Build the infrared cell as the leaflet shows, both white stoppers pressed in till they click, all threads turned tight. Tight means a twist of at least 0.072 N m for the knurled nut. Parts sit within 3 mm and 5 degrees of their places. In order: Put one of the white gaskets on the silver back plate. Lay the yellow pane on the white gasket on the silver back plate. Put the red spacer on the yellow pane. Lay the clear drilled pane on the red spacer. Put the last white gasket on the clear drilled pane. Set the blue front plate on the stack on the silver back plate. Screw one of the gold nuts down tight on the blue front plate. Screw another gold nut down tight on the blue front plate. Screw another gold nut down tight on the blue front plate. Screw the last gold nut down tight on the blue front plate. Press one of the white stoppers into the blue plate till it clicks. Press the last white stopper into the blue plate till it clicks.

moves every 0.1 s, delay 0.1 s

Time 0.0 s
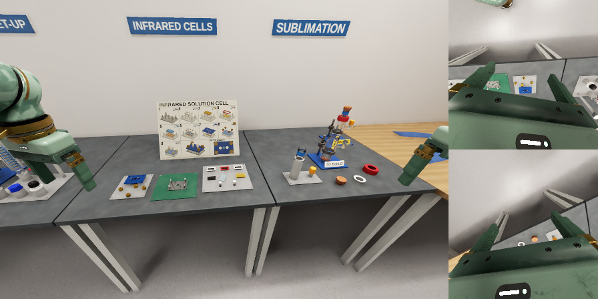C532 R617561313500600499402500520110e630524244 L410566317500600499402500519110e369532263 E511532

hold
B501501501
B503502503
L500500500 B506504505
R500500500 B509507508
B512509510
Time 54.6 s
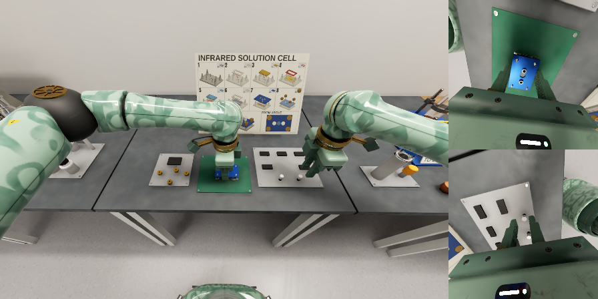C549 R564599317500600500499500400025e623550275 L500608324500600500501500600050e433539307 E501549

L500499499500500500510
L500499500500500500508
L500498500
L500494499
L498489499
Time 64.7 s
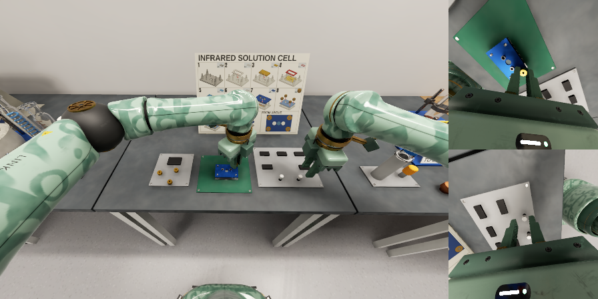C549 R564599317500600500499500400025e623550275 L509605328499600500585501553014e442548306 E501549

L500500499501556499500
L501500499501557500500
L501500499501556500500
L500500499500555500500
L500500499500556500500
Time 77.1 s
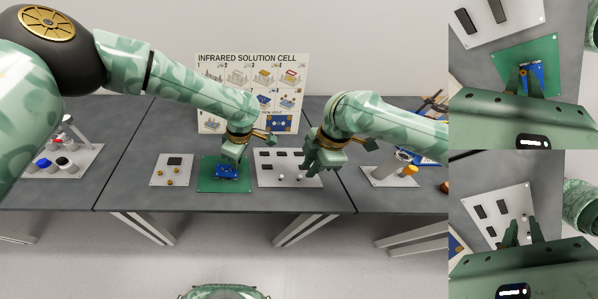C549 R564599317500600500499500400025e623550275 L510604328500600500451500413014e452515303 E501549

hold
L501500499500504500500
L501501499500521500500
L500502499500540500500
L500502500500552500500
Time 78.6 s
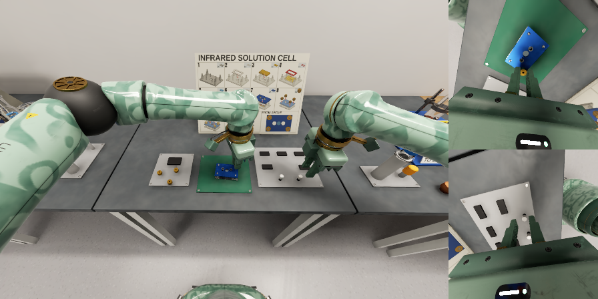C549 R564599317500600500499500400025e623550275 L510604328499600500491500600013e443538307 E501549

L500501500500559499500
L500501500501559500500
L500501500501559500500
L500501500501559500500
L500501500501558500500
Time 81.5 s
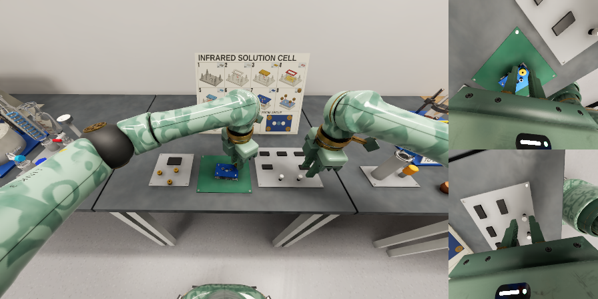C549 R564599317500600500499500400025e623550275 L510604328500600500573500432022e443555305 E501549

L500499500499442500500
L499499500499442500500
L499499499499442500500
L500499499500442501500
L500499500500442501500
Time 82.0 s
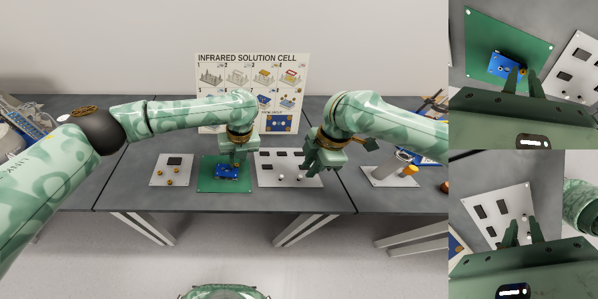C549 R564599317500600500499500400025e624550275 L510604328500600500593500536022e442546306 E501549

L500499500499442500500
L500500499499442500500
L500500499500442500500
L500499499500442500500
L499499499499442500500
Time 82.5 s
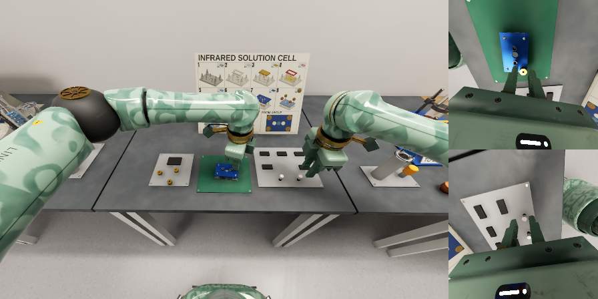C549 R564599317500600500499500400025e623550275 L510604328500600500509500600022e443538307 E501549

L499499500499442500500
L500499500499442500500
L500499499500441500500
L500500499500442500500
L500500499500442499500
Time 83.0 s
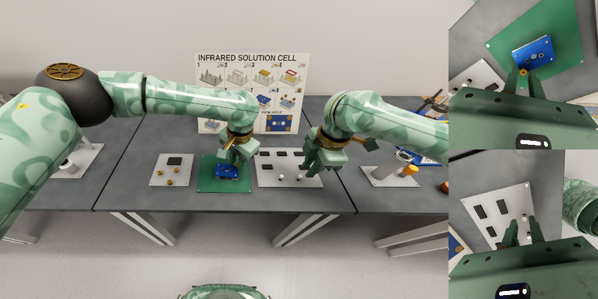C549 R564599317500600500499500400025e623550275 L510604328500600500414499552022e445529307 E501549

L500499500499441499500
L500499499499442500500e509479496
L500499499499442500500
L500499499500443500500
L500499500500449500500
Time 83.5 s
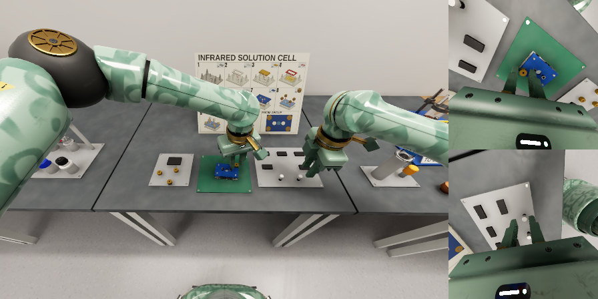C549 R564599317500600500499500400025e623550275 L510604327500600500416500446022e450518304 E501549

L500499500500459500500
L500499500500472499500
L500500499500484499500
L499500499500493500500
hold
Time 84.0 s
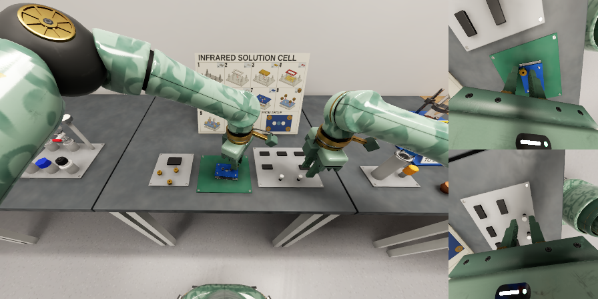C549 R564599317500600500499500400025e623550275 L510604327500600500451500413022e452515303 E501549

L500499500500500500500
hold
L500499499500500500487
hold
hold
hold
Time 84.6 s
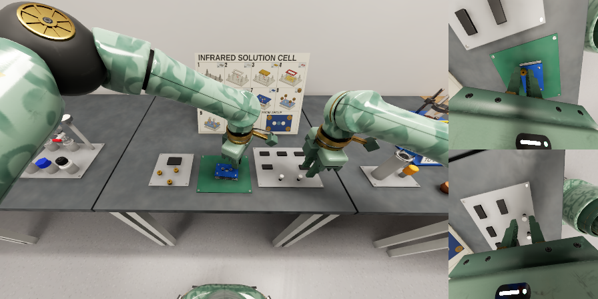C549 R564599317500600500499500400025e623550275 L510604327500600500451500413013e452514303 E501549

L500500500500504500500
L500501499500521500500
L500502499500540500500
L500502499500552500500e492516505
L500502499500557500500
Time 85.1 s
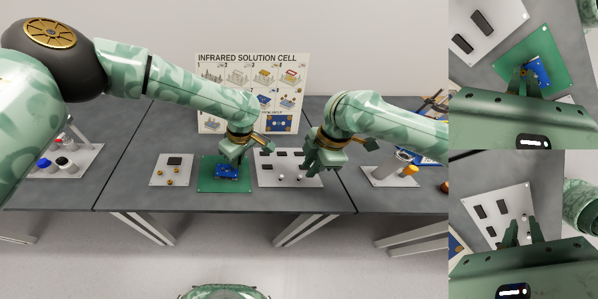C549 R564599317500600500499500400025e624550275 L510604327500600500414500450013e450519305 E501549

L500502500501558500500
L500502500500558500500
L500501500500559500500
L500501500500559500500
L500501500501559500500
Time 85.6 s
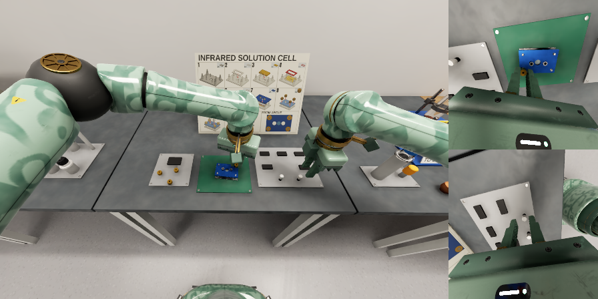C549 R564599317500600500499500400025e623550275 L510604328499600500417500555013e445530307 E501549

L500501500501559499500
L500501500500558500500
L500501500500558500500
L500501500501559500500
L500501499501559499500
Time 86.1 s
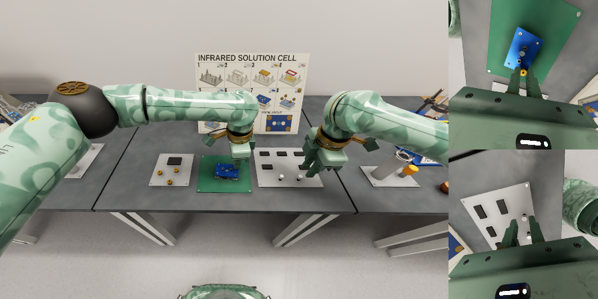C549 R564599317500600500499500400025e623550275 L510605328500600500513500599013e443539307 E501549

L500501499501558500500
L500501499501558500500
L501501499500558500500
L501501499500559500500
L501501499501559500500
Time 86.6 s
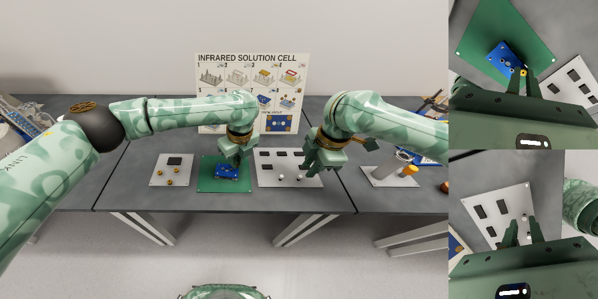C549 R564599317500600500499500400025e623550275 L510605328500600500595500531013e443548306 E501549

L500501499501558499500
L500500499500558499500
L500500499500559500500
L500500499501558500500
L500500499501557499500
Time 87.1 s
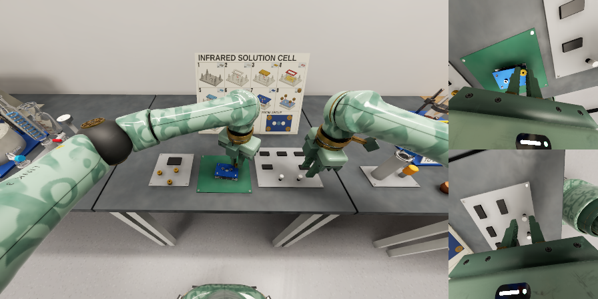C549 R564599317500600500499500400025e623550275 L510605328500600500577500436013e443554305 E501549

L500500499500551499500
L500500499500543500500
L500499499500529500500
L500499499500516500510
L500498499500507500509
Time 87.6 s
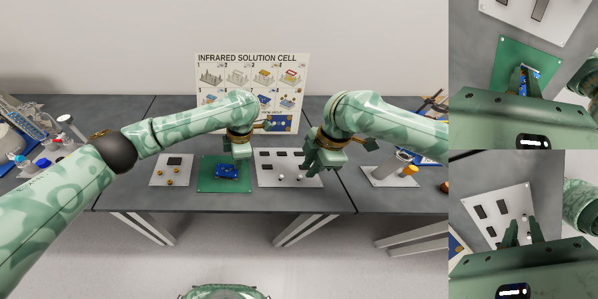C549 R564599317500600500499500400025e623550275 L510605328500600500508500400018e444560303 E501549

hold
L500499500
hold
hold
hold
L500500499500481500500
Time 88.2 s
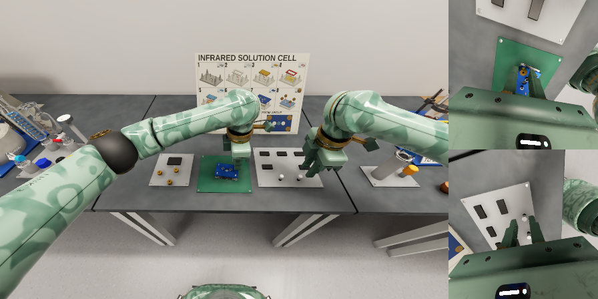C549 R564599317500600500499500400025e623550275 L510604328500600500507500400022e444560303 E501549

L500500500500460500500
L500499500500450500500
L500499500500447500500
L499499500499446500500
L499499500499445500500
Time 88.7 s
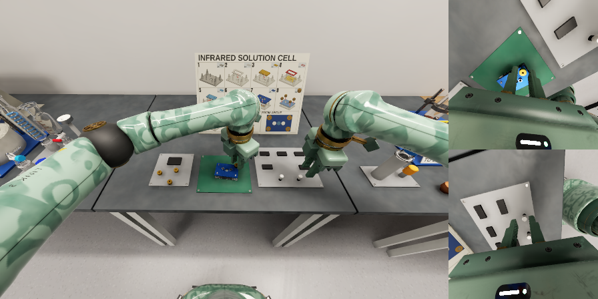C549 R564599317500600500499500400025e623550275 L510604328500600500577500436022e443554305 E501549

L499499500499445501500
L500499500499445500500
L500499500500445500500
L499500499500445500500
L500500499499445500500
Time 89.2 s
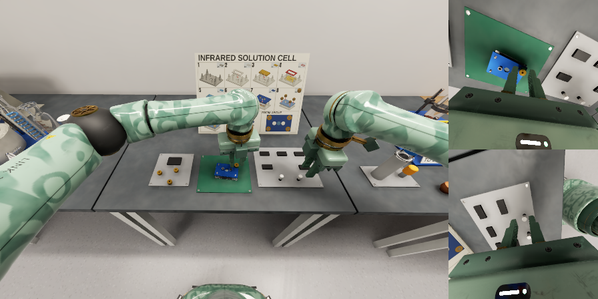C549 R564599317500600500499500400025e623550275 L510604328500600500594500535022e442546306 E501549

L500499499499446500500
L500499499499446500500
L500499499499445500500
L500499500499446500500
L499499500499446500500
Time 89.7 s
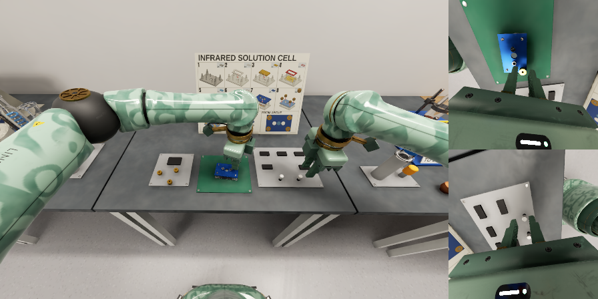C549 R564599317500600500499500400025e623550275 L510604328500600500516500599022e443538307 E501549

L499500499500446501500
L500500499499446501500
L500499499499452500500
L500499499500461500500
L500499499500473500500
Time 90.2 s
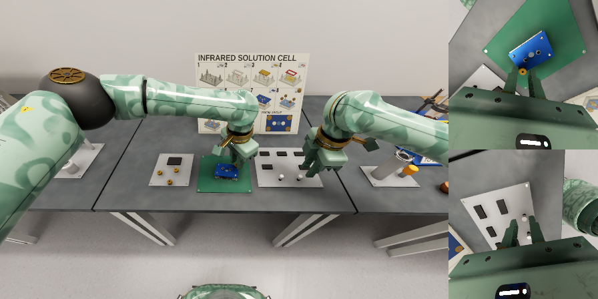C549 R564599317500600500499500400025e623550275 L510604328500600500428500569022e445530307 E501549

L500499500500485499500
L500499500500493499500
L499500500500498500500
hold
hold
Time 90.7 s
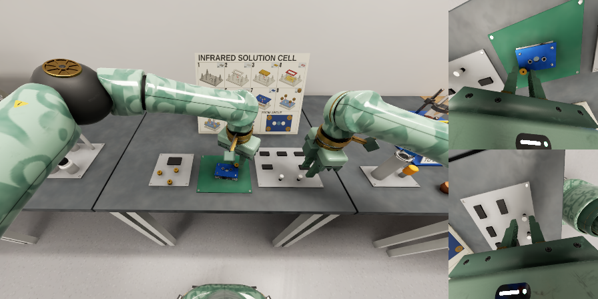C549 R564599317500600500499500400025e623550275 L510604328500600500415500552022e445529307 E501549

L500499498
L499499497500500500484
hold
hold
hold
